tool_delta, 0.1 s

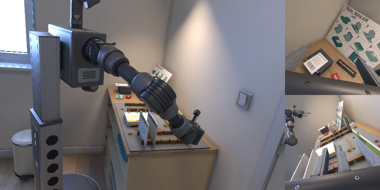R 244 461 1026, -19 8 98, 96 23 16, 18. L -141 332 1768, 54 49 69, 79 -2 -61, 110. Base. Camera 652, 4 33 94, 99 -12 0

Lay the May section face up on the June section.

R489542483502490488500 L500499500 B500500500
